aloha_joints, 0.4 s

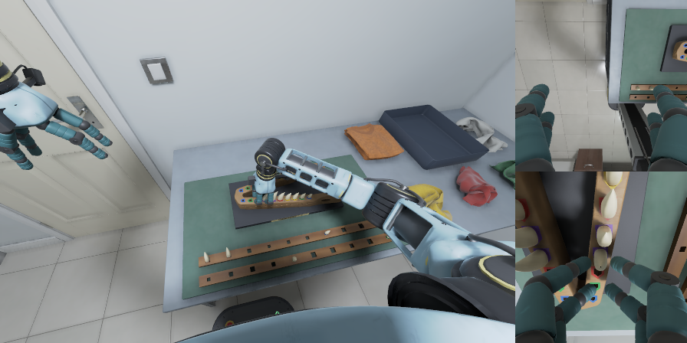R joints 43 28 -60 89 -126 88 50, 470 -99 107, 0 11 -99, -100 0 1, 20, tips 19 -18 130, 19 18 130, -19 12 131, -19 -14 131. L joints 107 60 -86 97 -79 108 -51, 469 302 430, 0 0 -100, 0 -100 0, 112, tips 19 66 131, 19 -66 131, -19 -66 131, -19 66 131. Torso joints 778. Base. Head -12 52. Camera 128 -15 711, 60 -13 -79, -21 -98 0
[1.864, 1.049, -1.496, 1.692, -1.380, 1.878, -0.893, 1.00, 0.019, 0.066, 0.131, 0.019, -0.066, 0.131, -0.019, -0.066, 0.131, -0.019, 0.066, 0.131, 0.755, 0.482, -1.040, 1.561, -2.203, 1.539, 0.869, 0.18, 0.019, -0.018, 0.130, 0.019, 0.018, 0.130, -0.019, 0.012, 0.131, -0.019, -0.014, 0.131, 0.778, 0.000, 0.000, 0.000, -0.210, 0.907]

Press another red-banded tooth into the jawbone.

[1.864, 1.050, -1.496, 1.693, -1.380, 1.877, -0.894, 1.00, 0.019, 0.066, 0.131, 0.019, -0.066, 0.131, -0.019, -0.066, 0.131, -0.019, 0.066, 0.131, 0.798, 0.473, -1.102, 1.708, -2.158, 1.625, 0.708, 0.21, 0.019, -0.019, 0.131, 0.019, 0.019, 0.131, -0.019, 0.020, 0.131, -0.019, -0.019, 0.130, 0.778, 0.000, 0.000, 0.000, -0.210, 0.907]
